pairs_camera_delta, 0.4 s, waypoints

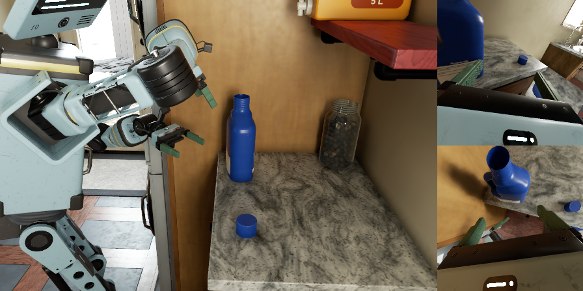R -42 -148 1054, 45 69 57, 42 40 -82, 110. L -97 6 1111, 78 39 -49, -62 34 -71, 110. Camera 618, 0 -90 -43

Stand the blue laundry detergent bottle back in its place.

done
